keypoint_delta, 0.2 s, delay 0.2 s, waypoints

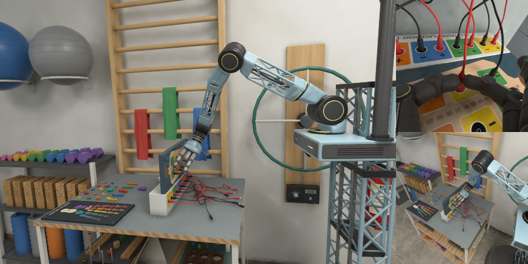R -103 412 1362, -47 81 -35, -4 -42 -91, 3, tips 0 -15 158, 30 95 177, 0 12 162, -30 94 177. Camera 1394, -1 15 99, 100 4 0

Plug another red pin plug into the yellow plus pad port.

R491500498499498494500502502t500518488i500500500m500472479r500499500
